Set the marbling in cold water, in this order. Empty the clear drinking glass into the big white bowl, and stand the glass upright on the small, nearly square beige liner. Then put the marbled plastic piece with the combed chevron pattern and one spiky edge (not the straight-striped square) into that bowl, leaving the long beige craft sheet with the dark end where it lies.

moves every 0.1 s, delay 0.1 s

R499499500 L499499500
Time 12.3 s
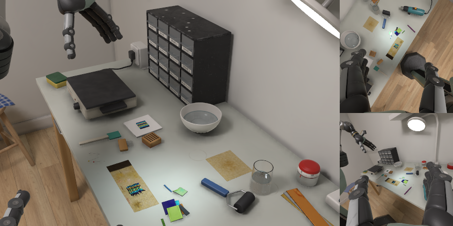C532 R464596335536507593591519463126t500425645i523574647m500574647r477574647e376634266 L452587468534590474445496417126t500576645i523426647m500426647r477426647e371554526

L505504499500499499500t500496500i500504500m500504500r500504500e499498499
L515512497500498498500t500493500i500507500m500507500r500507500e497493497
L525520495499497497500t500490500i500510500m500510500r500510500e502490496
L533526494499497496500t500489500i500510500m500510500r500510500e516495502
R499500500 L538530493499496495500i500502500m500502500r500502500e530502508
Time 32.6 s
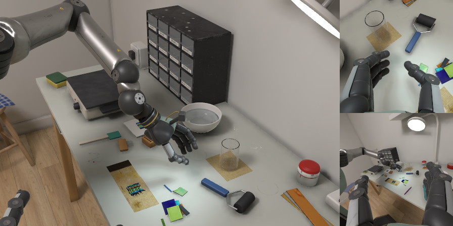C532 R464596335536507593591519463126t500425645i523574647m500574647r477574647e376634266 L509673463561579493471515406027t500524645i523479647m500479647r477479647e425586528

L480500492506513512500t500495500i500504500m500504500r500504500
L480500492505513512500t500498499i500502499m500502499r500502499
L479501491505513512500t500489496i500506498m500506498r500506498
L478502490505514513500t500498500i500501500m500501500r500501500
L478503491505514513500t500495499i500503500m500503500r500503500
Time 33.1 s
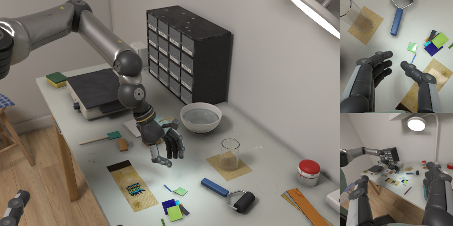C532 R464596335536507593591519463126t500425645i523574647m500574647r477574647e376634266 L497674458540591489445515418014t500516643i523485646m500484646r477485645e429587526

L478503491506513512500t500503502i500499501m500499501r500498501
L478504490506513512500r500499501
L477505489505513512500
L476505490505513512500i500499500
L476505490506513512500e523503486
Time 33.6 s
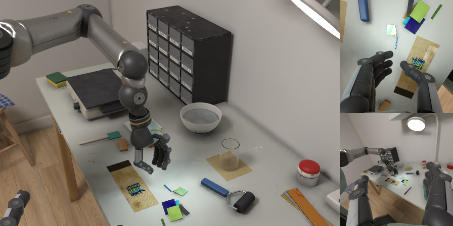C532 R464596335536507593591519463126t500425645i523574647m500574647r477574647e376634266 L485677453516598492424508436017t500518645i523484647m500484646r477483647e438590522

L476505490506513512500e524500485
L479504490505512511500e523500484
L482504491504510510500e521496485
L489502495502506506500e513493491
hold
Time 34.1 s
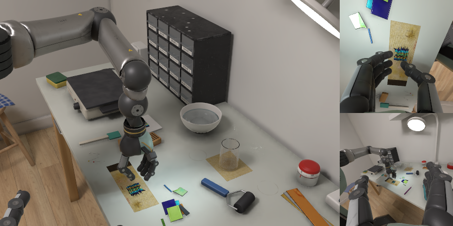C532 R465596335536507593591519463126t500425645i523574647m500574647r477574647e376634265 L475679449498600499412498452017t500518645i523483647m500484646r477483647e448588515

hold
hold
L500508498e508491494
Re501498500 L501517495e513483490
Re500499500 L503518496e514482488
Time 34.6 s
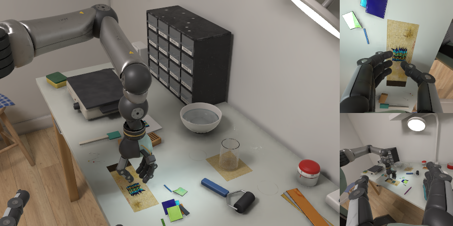C532 R464596335536507593591519463126t500425645i523574647m500574647r477574647e376634265 L475683449498600499412498452017t500518645i523483647m500484646r477483647e451584513

Re500500500 L501516498e511485490
L500514500e509489491
L499511500e508490492
L498509500e506494494
Le504499496
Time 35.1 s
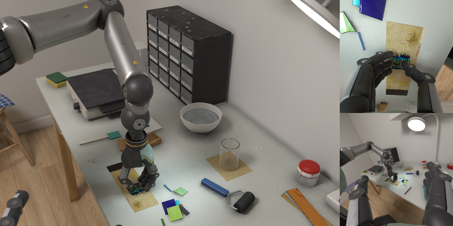C532 R464596335536507593591519463126t500425645i523574647m500574647r477574647e376633266 L476688448499600500412498452016t500518644i523484646m500485646r477484646e455578508

Lm500498501r500499501
L499509501i500498501
hold
Lt500500501m500497501r500498501
Lm500497502r500498502
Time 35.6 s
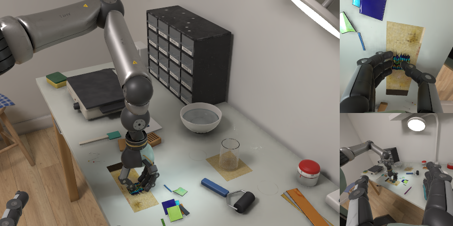C532 R464596334536507593591519463126t500425645i523574647m500574647r477574647e376634265 L476688448498600500412498452016t500518644i523484646m500485646r477484646e455577508

Li500497502
Lm500496502r500498502
Lr500497502
hold
Li500496502
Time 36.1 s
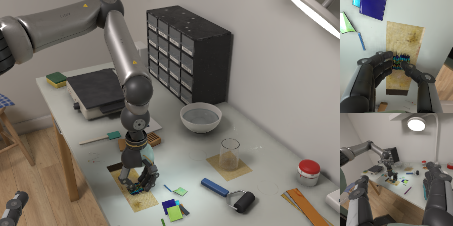C532 R464596334536507593591519463126t500425645i523574647m500574647r477574647e376634265 L476688448498600500412498452016t500518645i523484646m500485646r477484646e455577508

L498508501m500495502
L498506500r500496502
L498503500t500503501i500494502m500493502r500494502e499505502
L497502500t500507501i500490502m500489502r500490502e498507503
L496503500t500511501i500486501m500485501r500487501e498508503
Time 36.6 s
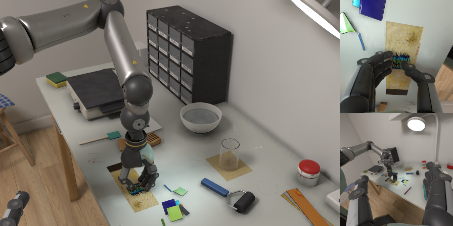C532 R464596334536507593591519463126t500425645i523574647m500574647r477574647e376633265 L475688448498600499412498452020t500519645i523481647m500482647r477481647e454579509

L496503500500500500500t500511501i500487501m500486501r500487501e500507500
L496503500t500510500i500489500m500488500r500489500e500507500
L496503500
L496503500i500496500
L497503500i500498500m500497500r500498501
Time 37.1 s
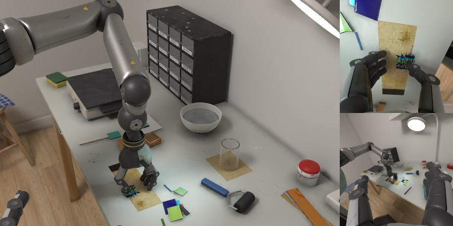C532 R464596335536507593591519463126t500425645i523574647m500574647r477574647e376634265 L474688447499600499412499452043t500530645i523469647m500469647r477470647e454580509

Lt500501500i500501500m500499500r500500501
L498503501t500499500i500502500m500501500r500501501
Li500503500m500502500r500502500
Lt500498499i500504500m500503500r500503500
Lt500497499i500505499m500504500r500504500
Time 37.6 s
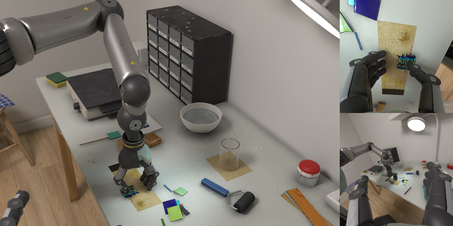C532 R464596335536507593591519463126t500425645i523574647m500574647r477574647e376634265 L474688447499600500412499452043t500531645i523470647m500470647r477471647e454580509

Lt500496499i500505499m500505500r500504500
Li500505499m500504500r500504500
Lt500497500i500502500m500504500r500504500
Lt500497500
Lm500503500
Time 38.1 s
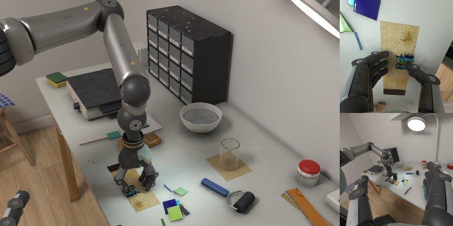C532 R464596335536507593591519463126t500425645i523574647m500574647r477574647e376634265 L474688447499600500412499452034t500527644i523476646m500475646r477475646e454580509

hold
Lt500500501i500498500m500501500r500500501
L497503500500500500500t500505500i500495500m500496500r500495501
L495503499500500499500t500510500i500492500m500491500r500490501
L494504499501500499500t500515500i500490500m500486500r500484500
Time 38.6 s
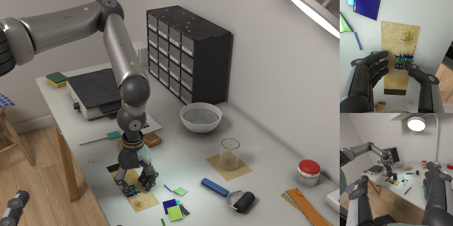C532 R464596335536507593591519463126t500425645i523574647m500574647r477574647e376634265 L473688447500600500412500453037t500528644i523471646m500473646r477474646e454581509

L494504499501500498500t500519500i500489500m500482500r500480500
L495504499t500522500i500487501m500479500r500476500
L494504499t500526499i500487500r500476499
L494504499t500527498i500488500m500491500r500488499
L495504499t500526497i500485500m500493500r500493500
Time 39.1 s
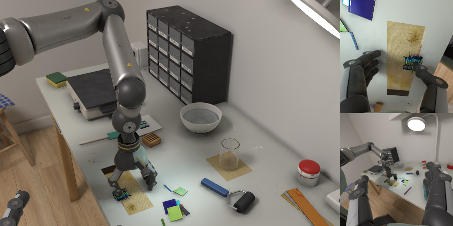C532 R464596335536507593591519463126t500425645i523574647m500574647r477574647e376634265 L472688446501600500412501453086t500553644i523456646m500450646r477445646e455581509

L495504499t500524496i500482499m500492500r500496500
L495503500t500517497i500481499m500491500
L496503500i500485498m500492500
L496503500t500502500i500498500m500493500
L495502499t500497502i500504501r500500501
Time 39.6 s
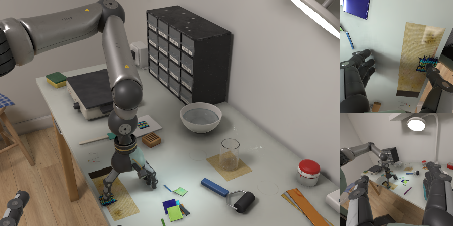C532 R464596334536507593591519463126t500425645i523574647m500574647r477574647e376634265 L470689445502600501412503453117t500576640i523435645m500441646r477441646e455581508

L495502499t500493503i500506501r500501501
L496502499t500490503
L495502499500500501500t500489503m500501500
L495502499t500487503i500502500m500503500r500504501
L495503499t500487503m500504500r500505501
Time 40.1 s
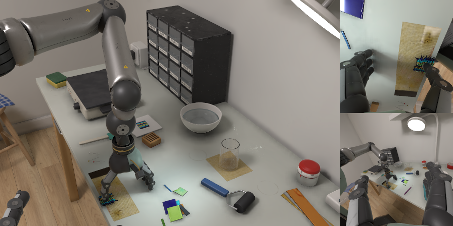C532 R464596335536507593591519463126t500425645i523574647m500574647r477574647e376634265 L468689444501600501412501453112t500569643i523440646m500439646r477439646e456581508

L495503499t500487503r500505501
L495503499t500488503m500503501r500506501
L496503499t500488503
L496504499m500501500
L496504499t500491502r500504501
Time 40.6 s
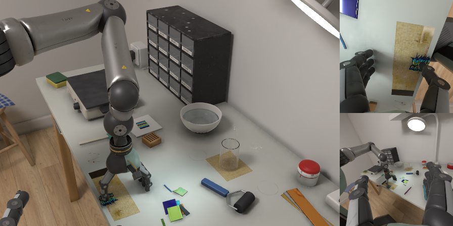C532 R464596334536507593591519463126t500425645i523574647m500574647r477574647e376634265 L466688443500600500412500453101t500560645i523442646m500441647r477442647e456581507

L496504500
L497504500r500504500
hold
Lr500503500
Lt500497500
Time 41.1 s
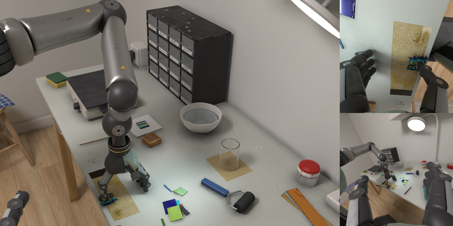C532 R464596334536507593591519463126t500425645i523574647m500574647r477574647e376634265 L465688443500600500412500453096t500556646i523442646m500442647r477444647e456581507

Lt500498500r500501500
L500500502500499499500t500499500r500500501
L501493502499499500500i500502500m500501500r500502500
L500491501500500500500t500497500i500505500m500504500r500504500
L498493499t500495499i500508500m500508500r500508499
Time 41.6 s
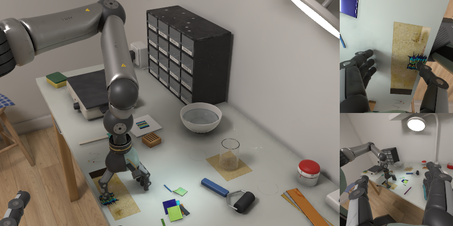C532 R465596335536507593591519463126t500425645i523574647m500574647r477574647e376634265 L466686443499600500412499452094t500555646i523443646m500443646r477446647e455581508

L496497498500500500500t500492499i500510500m500510500r500509500
L496499498t500492499i500511500m500511500r500511500
L496500499t500493500i500512500m500512500r500511500
L496500499t500494500i500512500m500512500r500512500
L496499499t500494500i500512500m500512500r500512500
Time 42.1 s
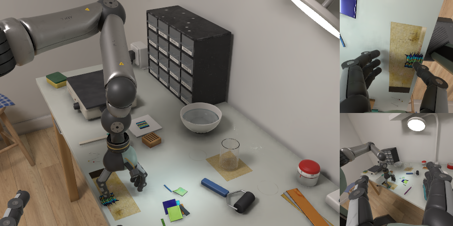C532 R464596335536507593591519463126t500425645i523574647m500574647r477574647e376634265 L464686442499600500412499452069t500546645i523459646m500459646r477461647e455581508

L497499498t500493500i500512500m500512500r500512500
L497499498t500492500i500511500m500511500r500505500
L496500498t500490500i500505500m500505500r500505500
L496500499t500489500i500504500m500504500r500503500
L496499499t500499500i500501500m500501500r500501500
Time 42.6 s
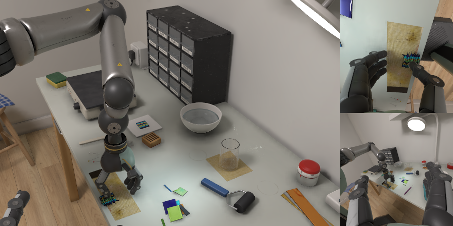C532 R464596335536507593591519463126t500425645i523574647m500574647r477574647e376634265 L463686441499600500412499452046t500535645i523472646m500472647r477472647e456581507

L496499499t500492498i500506499m500506499r500506499
L497500498t500498500i500501500m500501500r500501500
L496500498t500495500r500501500
L496499498i500501500m500501500r500501500
L496499499t500488497i500506499m500506499r500506499
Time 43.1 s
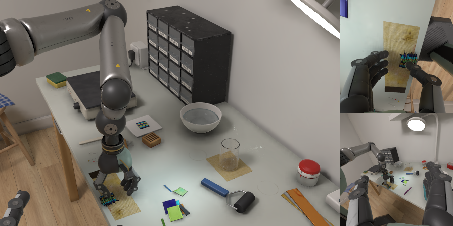C532 R464596335536507593591519463126t500425645i523574647m500574647r477574647e376634265 L461686440499600500412499452038t500530645i523474646m500474646r477474646e457581507

L496500499t500499500i500499500m500499500r500499500
L496500499500500501500t500500501i500498501
L496499498
L496499498t500502501
L496500499
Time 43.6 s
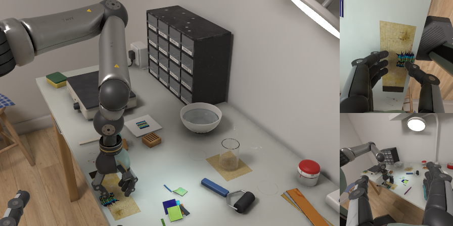C532 R464596335536507593591519463126t500425645i523574647m500574647r477574647e376634265 L459686440498600500412498452036t500528645i523474647m500474646r477474646e457581506

L497500499
hold
hold
Lt500499500i500501500
hold
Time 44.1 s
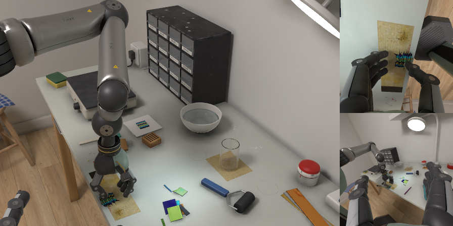C532 R464596335536507593591519463126t500425645i523574647m500574647r477574647e376634265 L459686439498600500412498452037t500528645i523474647m500474646r477474646e457581506

Lt500494499i500504499m500502500r500503500
L499502501t500499500i500501500m500501500r500502500
L499506501r500501500
L499507500m500501500
L500506500
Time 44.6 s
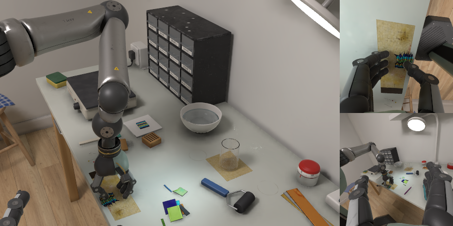C532 R464596335536507593591519463126t500425645i523574647m500574647r477574647e376634265 L459688439498600500412498452033t500526645i523476647m500475646r477475646e458582505

hold
L499503501
Lm500500501r500500501
hold
Lt500501500i500497501m500499501r500498501
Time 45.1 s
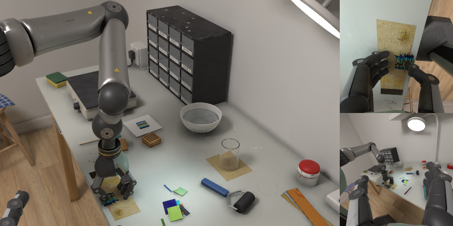C532 R464596334536507593591519463126t500425645i523574647m500574647r477574647e376634265 L459688439499600500412499452033t500526645i523477646m500476646r477476646e458582505

L500503501t500505500i500493501m500495501r500494501
L501503501499500501500t500510500i500488501m500490501r500489501
L502504502t500515500i500482500m500484501r500483501
L502504503t500518499i500479499m500481500r500479500
L502504503500500500500t500513500i500477499m500478499r500477499
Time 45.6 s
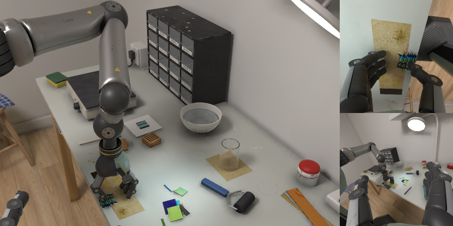C532 R464596334536507593591519463126t500425645i523574647m500574647r477574647e376634265 L460688440499600499412499452057t500539645i523463646m500464646r477465646e457582506

L502504503t500510500i500478498m500477498r500476498
L502504503t500509501i500489500m500478498r500477498e501497499
L502503503t500513500i500492500m500480497r500479497e501498500
L502502502500500500500t500514499m500485498r500488498
L501503502t500513499m500502501r500504502
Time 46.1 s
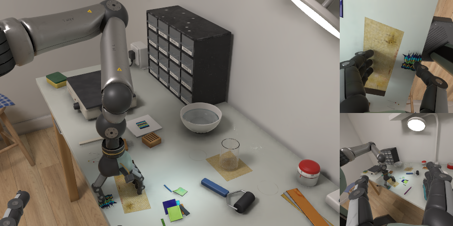C532 R464596335536507593591519463126t500425645i523574647m500574647r477574647e376634265 L462688440499600500412499452101t500553645i523442646m500434644r477434643e457581506

L500503502i500500501m500510503r500511503
L501502503500500500500i500501501m500512503r500512503
L501502503i500502502m500508502
L501503503i500503501m500506501r500507501
L501503503t500500501r500506501
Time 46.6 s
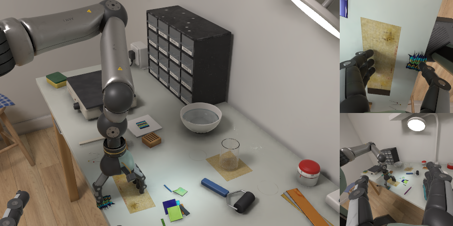C532 R464596334536507593591519463126t500425645i523574647m500574647r477574647e376634265 L463688441500600500412500453101t500562644i523443647m500443646r477444646e457581506

L501503503t500498500i500502500m500505500r500505501
L501503503t500496501i500502500r500504501
L502503503t500494501m500504500r500504501
L502503503t500494501
L502503503t500493500m500499500
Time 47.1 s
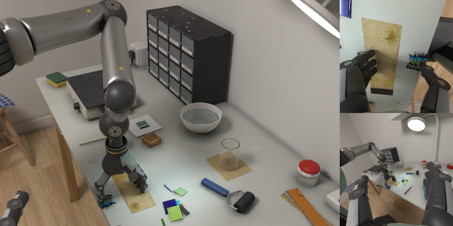C532 R464596334536507593591519463126t500425645i523574647m500574647r477574647e376634265 L464688442500600500412500453094t500560645i523446647m500448646r477448647e457581507

L502503503
L502503503t500494500m500498500r500499500
hold
Lr500497501
Lt500497501r500497501
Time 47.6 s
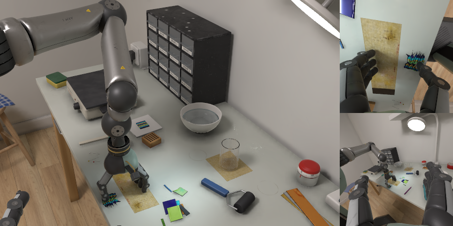C532 R464596334536507593591519463126t500425645i523574647m500574647r477574647e376634265 L465688443500600500412500452091t500555644i523447647m500447646r477449646e456581507

Li500499500r500497501
Lt500498501
Lr500498500
hold
L499499501t500499500
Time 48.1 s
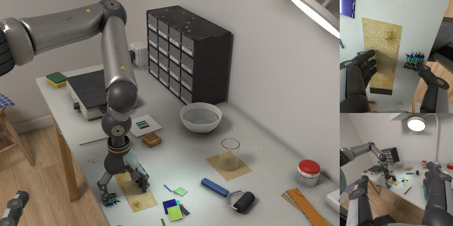C532 R464596334536507593591519463126t500425645i523574647m500574647r477574647e376634265 L465688443500600500412500452090t500554645i523446647m500447646r477446647e456581507

L499490501
L497483499
L492481496t500501500r500501500
L490486495t500502500
L494493498
